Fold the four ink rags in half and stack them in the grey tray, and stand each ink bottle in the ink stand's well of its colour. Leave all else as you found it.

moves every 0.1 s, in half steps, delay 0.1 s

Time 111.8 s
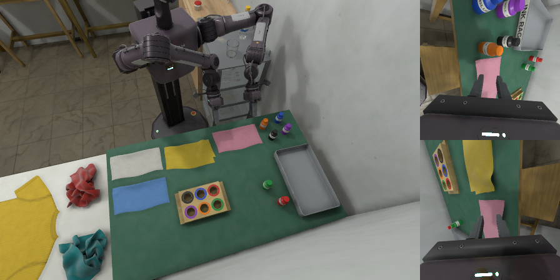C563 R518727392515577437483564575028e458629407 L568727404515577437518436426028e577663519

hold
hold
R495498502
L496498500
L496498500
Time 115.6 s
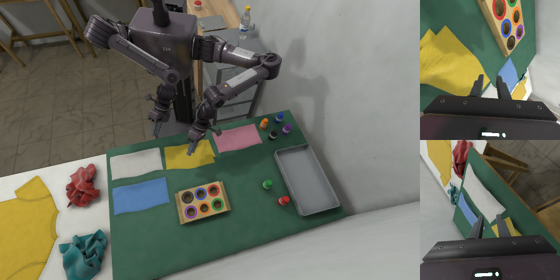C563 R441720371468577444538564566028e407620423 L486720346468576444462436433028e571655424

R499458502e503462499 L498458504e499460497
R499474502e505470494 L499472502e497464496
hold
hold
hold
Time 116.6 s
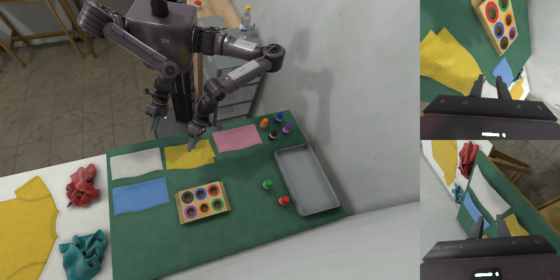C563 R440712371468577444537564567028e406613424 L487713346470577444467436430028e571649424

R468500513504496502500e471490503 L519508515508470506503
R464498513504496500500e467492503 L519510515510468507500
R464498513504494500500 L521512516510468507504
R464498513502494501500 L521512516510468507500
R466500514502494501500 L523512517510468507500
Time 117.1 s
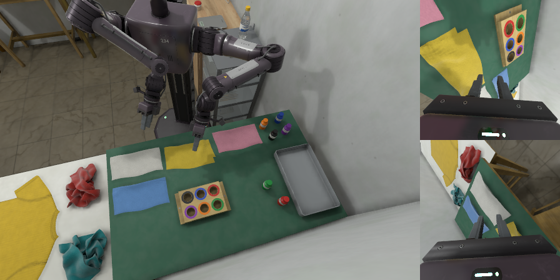C563 R431712374470578445533562571028e397610425 L493717350482580443494442419032e571649423

R466498514504494502500 L520510517510468507500
R464498513504496502500 L520510517510466507503
R464498513503496499500 L520512517510466507500
R464498513503494499500 L520512517510468507500
R467498512504494502500 L520512517511468508500
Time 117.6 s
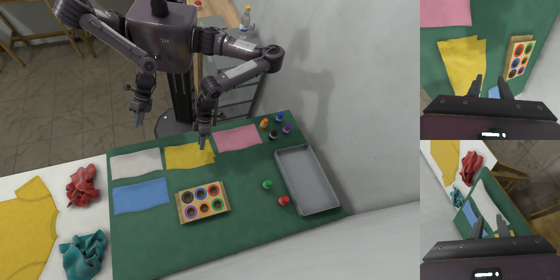C563 R421712377473580446529560574028e387608428 L500720354493585447525450417035e570649422

R466500514504496502500 L520512517511468508500e495492493
R466500514504496502500 L522512518510468507500e493492492
R466498514502494501500 L520510517510468507504e495496493
R464498513503494499500 L519512519510468507500e495500493
R464498513504494500500 L519512519510468507505e497498496
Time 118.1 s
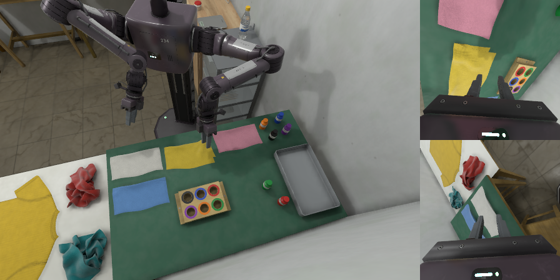C563 R412712380475581447525558577028e377606431 L506724358501589455553461425035e570648421

R465498511504494502500 L519512519510468507500
R467498512502496501500 L520510517510468507507
R467498512502496501500 L520510517510468507500
R466498514504494502500e456508515 L519512519510468507500
R466498514504494500500e443522513 L519512519510468507500
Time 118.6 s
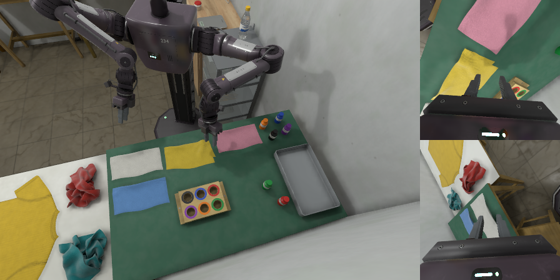C563 R403712383477582448520556580028e366607437 L511728363506593465577473442042e570648421

R464500513504496500500e440530511 L519512519510468507500
R464500513502496501500e448524518 L518512518510466507500
R464498513502494501500e456516524 L519510519510468507504
R466498514504494502500e453522525 L518510521510468507500
R466498514504496502500e448532522 L519510519510468507505
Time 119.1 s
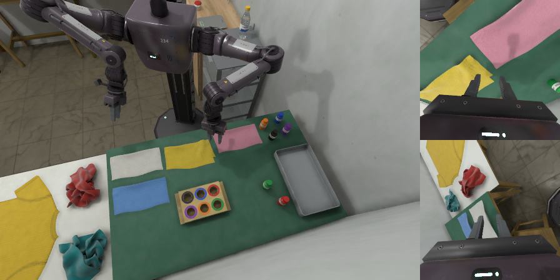C563 R393712386479584450515554583028e351613443 L517732367509597476593484467042e571650423

R466500514502496501500 L518512518510468507500
R465500511502494501500 L518512518510468507500
R467498512504494500500 L517510520510468507500
R466498514504494500500 L518510518510468507503
R466498514502496501500e462530534 L518510518509468509500
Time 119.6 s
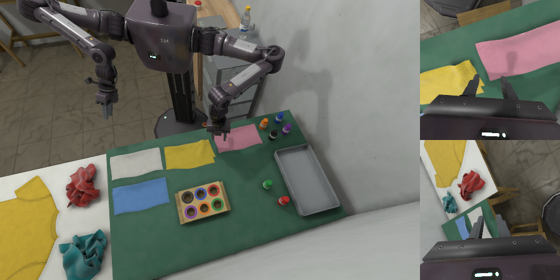C563 R384712389481585451510551585028e339620453 L522735372507599488600493496050e573652425

R466500514502496501500e460540533 L518512518511468510500
R467500512504494502500e464538535 L518512518510468507500
R467500512504494502500 L517510520510468507500
R472498510 L514508516508474506500
R479498509502498501500 L510504512505482503500
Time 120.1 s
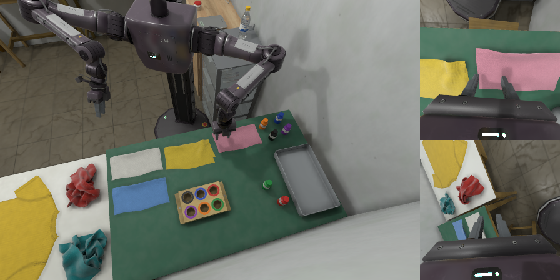C563 R376712391482586453506549587028e330629463 L527738376501600498597500525050e575655430

L503502506504492502500
L501500503
L500500500500500500500
hold
hold
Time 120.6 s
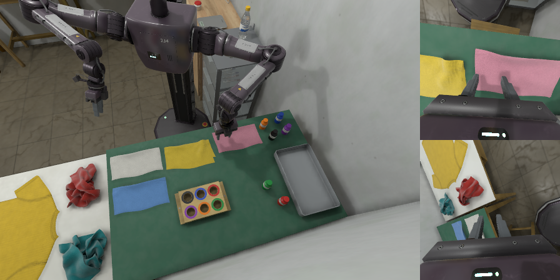C563 R374712392482587453505548587028e329630464 L528739377500600500596500529050e575655430

hold
L501506503
L499516502
L500526500
L499530497
L500526500
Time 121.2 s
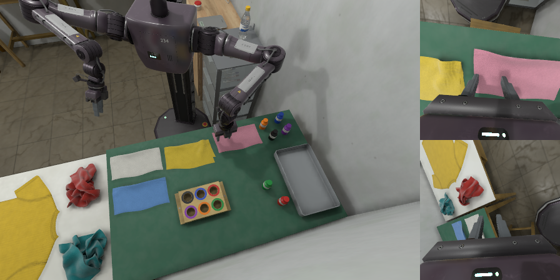C563 R374712392482587453505548587028e329630464 L528744376500600500596500529050e575655429

L500518500
L499512502
L498510504
L499508502
L499504502
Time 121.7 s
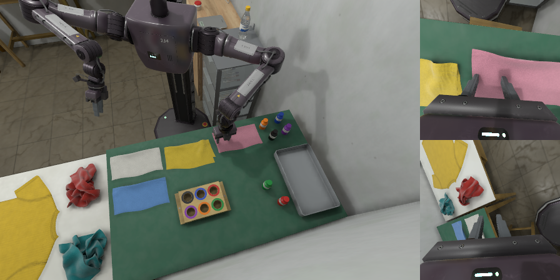C563 R374712392482587453505548587028e329630464 L528749376500600500596500529050e574656428

hold
L499500502500500500496
hold
hold
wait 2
L501500503
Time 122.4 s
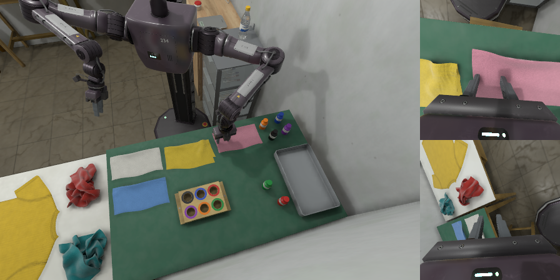C563 R374712392482587453505548587028e329630464 L527749376500600500596500529046e574656428

L501500503498500499494
hold
hold
R499498502
L501500503500500500493
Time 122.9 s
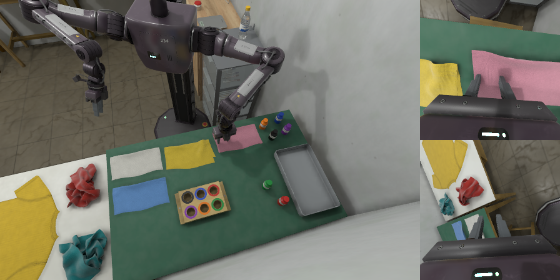C563 R374712392482587453505548587028e329630464 L527749376500600499596500529040e574656428

hold
hold
hold
L501500503501500498494
hold
hold
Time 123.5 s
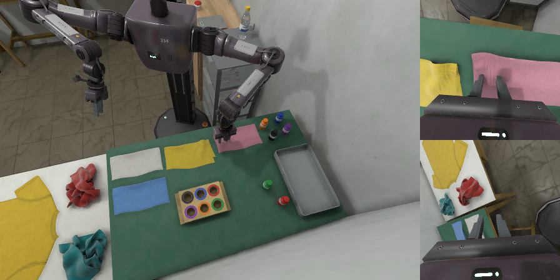C563 R374712392482587453505548587028e329630464 L527749376500600500596500529028e574656428

hold
L501500503500500500494
L501498503
hold
hold
